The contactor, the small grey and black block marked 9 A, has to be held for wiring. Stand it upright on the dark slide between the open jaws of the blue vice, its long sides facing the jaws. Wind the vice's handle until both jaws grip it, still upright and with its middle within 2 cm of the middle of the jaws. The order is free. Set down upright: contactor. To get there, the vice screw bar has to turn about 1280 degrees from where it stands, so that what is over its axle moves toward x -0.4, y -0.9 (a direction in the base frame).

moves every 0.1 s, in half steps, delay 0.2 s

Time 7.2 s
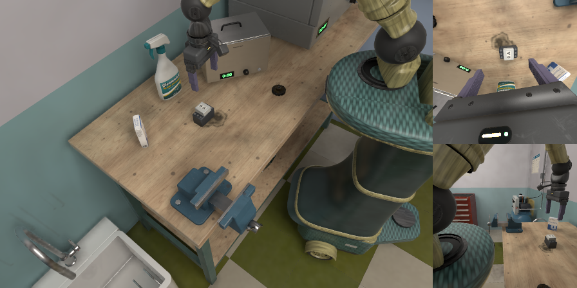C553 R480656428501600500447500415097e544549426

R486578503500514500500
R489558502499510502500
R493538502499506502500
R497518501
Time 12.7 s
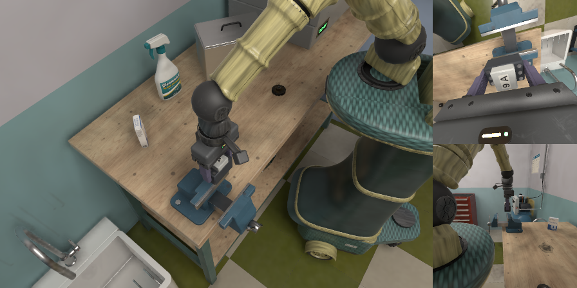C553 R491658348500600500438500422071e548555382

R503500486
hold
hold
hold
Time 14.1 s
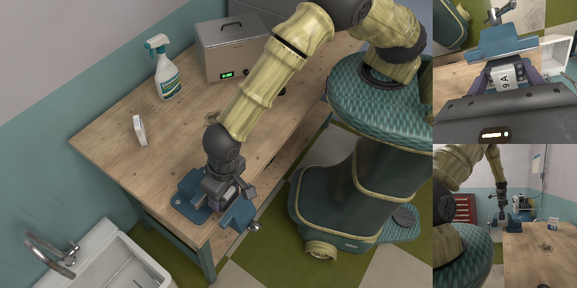C553 R494676339500600500438500421071e545565373

R502516501
R501506498
hold
R503496499
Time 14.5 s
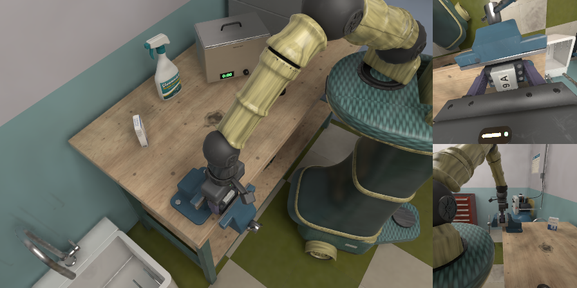C553 R494681340500600500438500421071e543569372

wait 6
R502498501
R502500501
R500504500
R500506500
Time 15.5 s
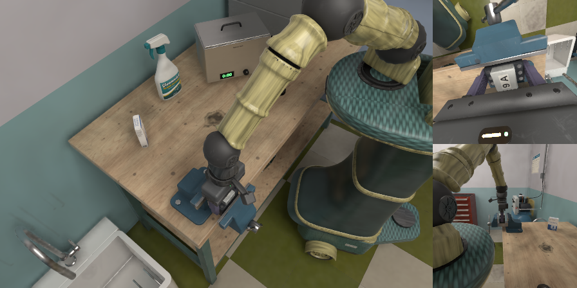C553 R494681339500600500438500421071e542569372

R502504501
R502496501
R501496498
hold
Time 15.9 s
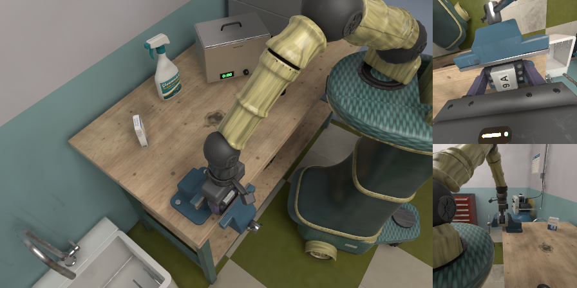C553 R494682340500600500438500421071e542570372

hold
hold
hold
R502498501500500500522
hold
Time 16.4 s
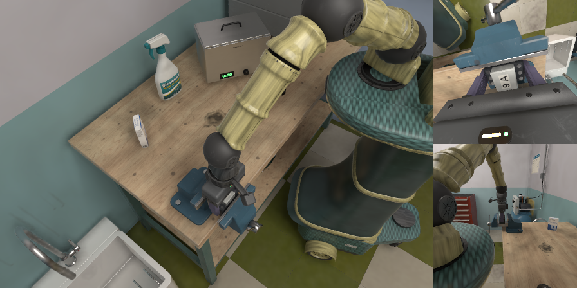C553 R494682339500600500438500421071e542570372

R501498503
hold
hold
R500500500
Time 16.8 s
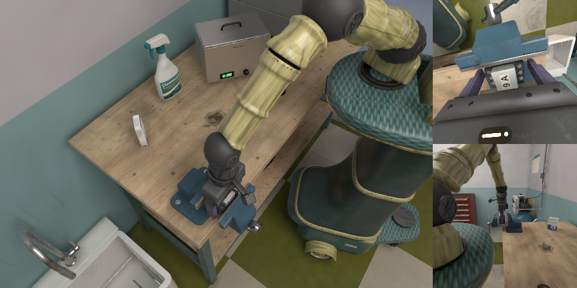C553 R495681339500600500439500421093e542569372

hold
hold
R500488500502500501500
R500474500
R503452499502500505500
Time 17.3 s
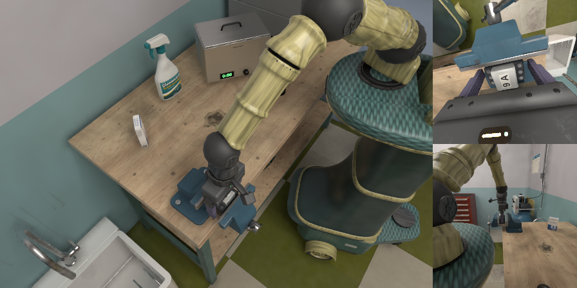C553 R494681340500600500438500421093e542569372

R505434498505500508500
R511430487512500515500
R517438476516500521500
R531462462521500525500
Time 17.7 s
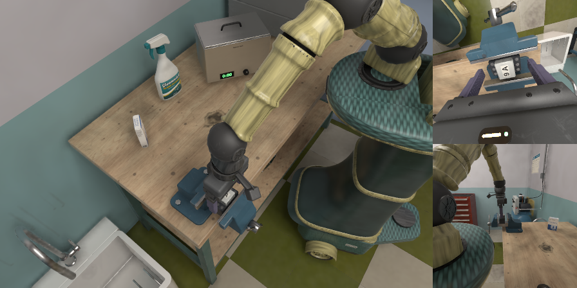C553 R495670339495600503439500421093e547564372

R538486454522502527460
R540500448523500530460
R541502447523500530460
R542502447523500530460
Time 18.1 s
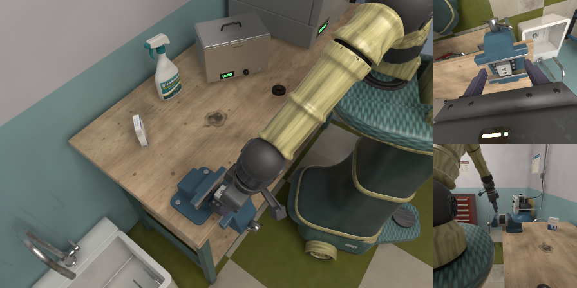C553 R502664330477596518438500421069e563560360

R539504450523500530460
R533510455523500530500
R527516461524500528500
R519522471524500528500
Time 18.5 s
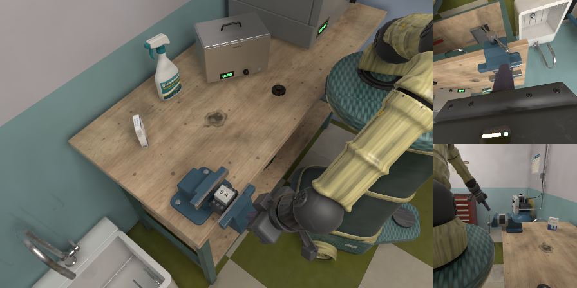C553 R510664319457584533438500421000e581568344

R513528477521500529500
R506534483521498529500
R498540489523498530500
R494544494523500530500
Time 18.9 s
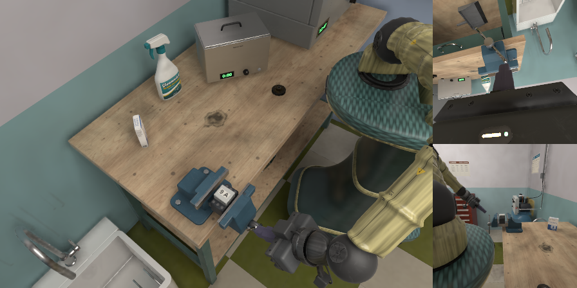C553 R514670313441566546438500422000e593583332

R494546494521500529500
R492544497520500526500
R492538499518498521500
R494528500514498516500
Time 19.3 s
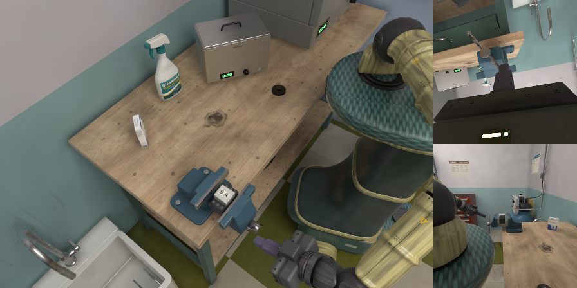C553 R512679312429543556438500421000e599605325

R496516501507500511500
R497508501
hold
hold
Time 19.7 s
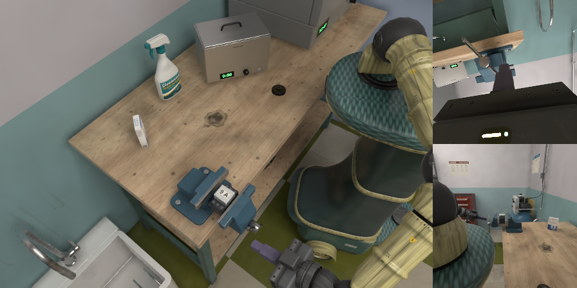C553 R511685312425531558438500421000e599620324

hold
hold
hold
hold
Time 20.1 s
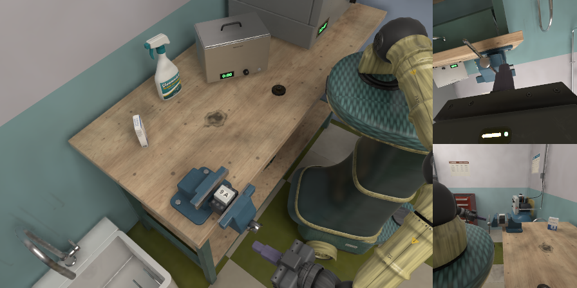C553 R512685311425531558439500421000e600621323

R492500505
R489500507
hold
hold
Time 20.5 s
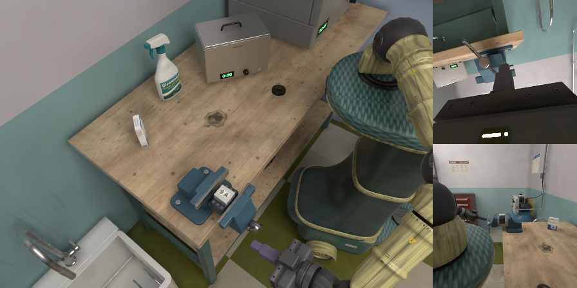C553 R510685312425531558438500421000e599621323

R503498499
hold
Re489494502
Re478486503
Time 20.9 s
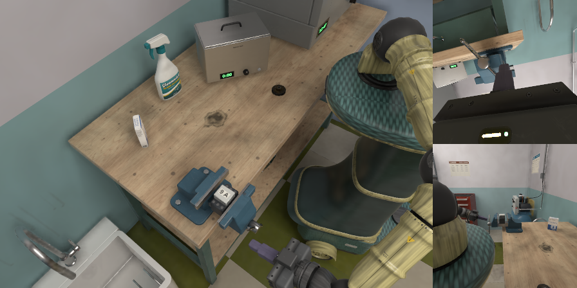C553 R510685312425531558439500421000e599621324

R502500501
R500502500500500500500
hold
hold
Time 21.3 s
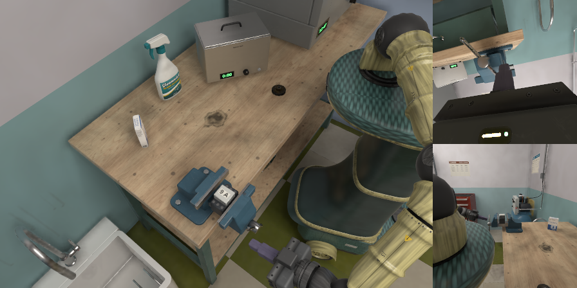C553 R510685313425531558438500421000e596618324

hold
hold
R486504510
R473510522
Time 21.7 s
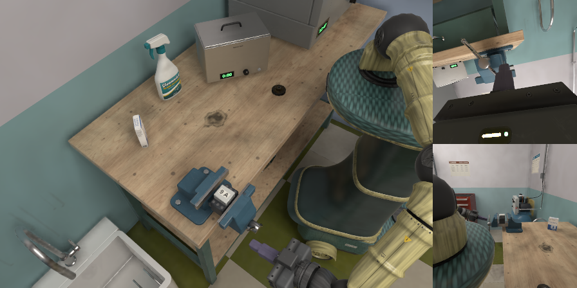C553 R510685312425531559438500421000e596619324

R466506528
R474498525
R489486517
R505476515
